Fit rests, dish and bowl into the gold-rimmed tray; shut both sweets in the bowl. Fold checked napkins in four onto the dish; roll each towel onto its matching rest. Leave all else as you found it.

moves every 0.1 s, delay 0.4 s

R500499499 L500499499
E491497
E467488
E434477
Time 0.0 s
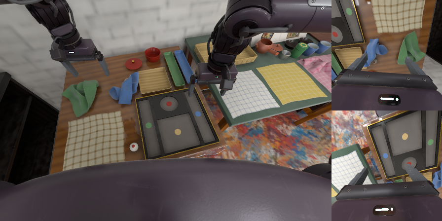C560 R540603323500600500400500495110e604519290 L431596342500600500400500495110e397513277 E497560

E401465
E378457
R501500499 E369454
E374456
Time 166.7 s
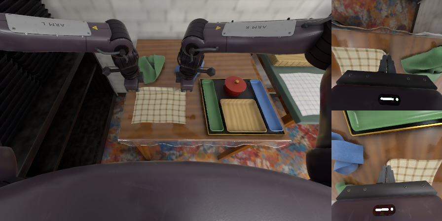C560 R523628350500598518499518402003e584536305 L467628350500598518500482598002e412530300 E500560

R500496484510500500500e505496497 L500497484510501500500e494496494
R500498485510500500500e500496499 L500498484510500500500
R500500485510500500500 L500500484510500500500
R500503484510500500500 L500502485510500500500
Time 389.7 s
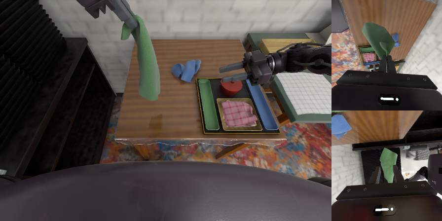C560 R551587335405531500500500400035e631547254 L483544333536587533493467594003e397502268 E500560

hold
hold
hold
hold
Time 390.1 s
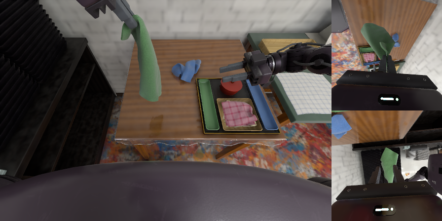C560 R551587335405531500500500400035e631547254 L483544333536587533493467594003e397502268 E500560

hold
hold
hold
hold
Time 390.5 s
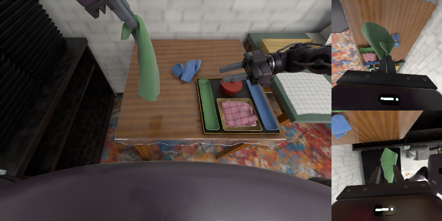C560 R551587335405531500500500400035e631547254 L483544333536587533493467594003e397502268 E500560

hold
hold
hold
hold
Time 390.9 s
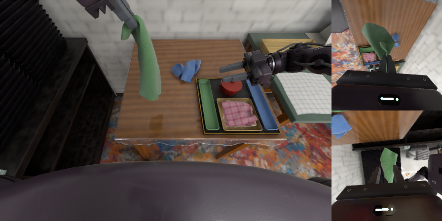C560 R551587335405531500500500400035e631547254 L483544333536587533493467594003e397502268 E500560

hold
hold
hold
hold
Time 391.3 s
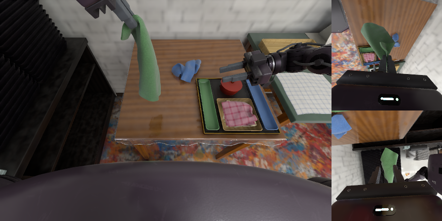C560 R551587335405531500500500400035e631547254 L483544333536587533493467594003e397502268 E500560

hold
hold
hold
hold
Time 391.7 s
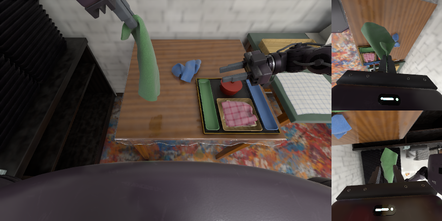C560 R551587335405531500500500400035e631547254 L483544333536587533493467594003e397502268 E500560

hold
hold
hold
hold
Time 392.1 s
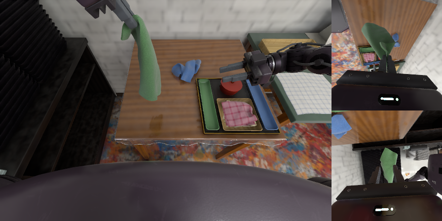C560 R551587335405531500500500400035e631547254 L483544333536587533493467594003e397502268 E500560

L500499499501504500500
L500499499502508501500
L500499499503511502500
L501499499504513503500
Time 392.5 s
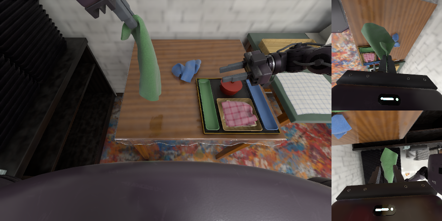C560 R551587335405531500500500400035e631547254 L483544333536587533493467594003e397502268 E500560

L501499499504514503500
L501499498504515503500
L501500498504515503500
L501500499505514503500
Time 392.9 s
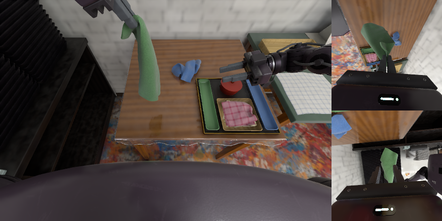C560 R551587335405531500500500400035e631547254 L483544333538587531504465593003e397503268 E500560

L502499499505514502500e502498499
L502499499504514502500
L501499499505515502500
L501499499505515502500
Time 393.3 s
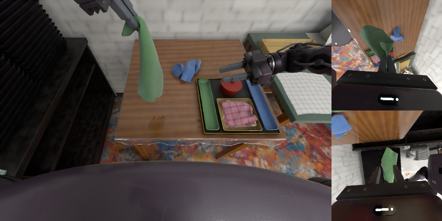C560 R551587335405531500500500400035e631547254 L484544332540587528526460588003e397503269 E500560

L501499499505514502500
L501499498505514502500
L501499498505514502500
L501499499505514502500
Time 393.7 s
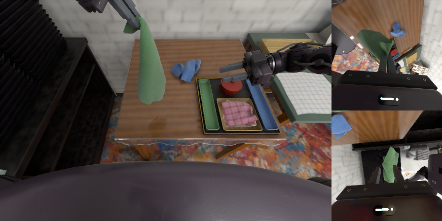C560 R551587335405531500500500400035e631547254 L485543333543587525546455577003e397502268 E500560

L501499499505514501500
L501499499506514501500
L501499499506514501500e502498499
L501499499506514501500
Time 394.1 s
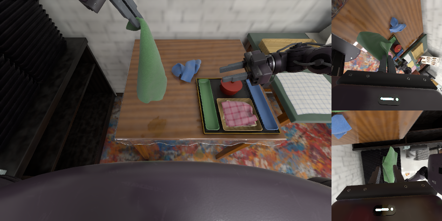C560 R551587335405531500500500400035e631547253 L486543332545586522562452562003e397502268 E500560

L501499499506514501500
L501499499506514501500
L501499498506514501500
L502499498506514501500
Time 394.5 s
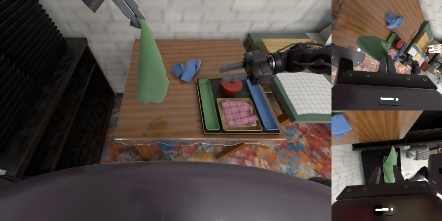C560 R551587335405531500500500400035e631547253 L487543333548586519575449542003e398502268 E500560

L501499499506514500500
L501499499506514500500
L500499499505511500500
L500500499503507500500
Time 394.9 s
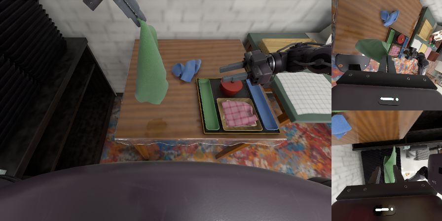C560 R551587335405531500500500400035e631547253 L488543332550585516582447521003e398502268 E500560

L500499499502504500500
hold
hold
hold
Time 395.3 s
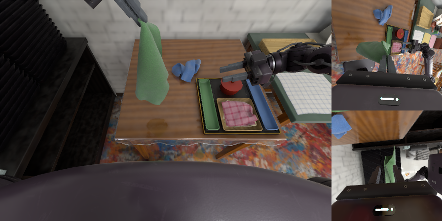C560 R551587335405531500500500400035e631547253 L489543332552584513585447500003e398502268 E500560

hold
hold
hold
hold
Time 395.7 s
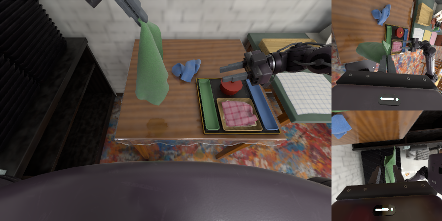C560 R551587335405531500500500400035e631547253 L489543333553584513585447496003e398502268 E500560

hold
hold
hold
hold
